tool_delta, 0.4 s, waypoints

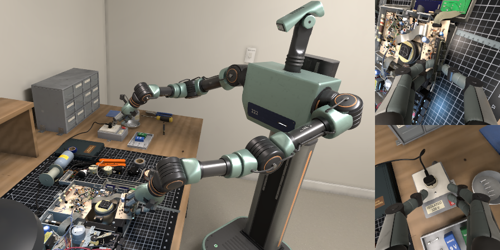R -298 589 1235, -55 81 19, 46 11 88, 38, tips 0 -28 145, 12 27 146, -12 27 147. L -110 621 655, -46 85 26, 88 43 19, 10, tips 0 17 145, 12 -11 145, -12 -11 147. Camera 668, 4 42 91, 99 -10 0

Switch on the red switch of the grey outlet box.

R497500505499500500501t500500500i500499500m500500500 L499502503499500499490t500495498i500500500m500507498
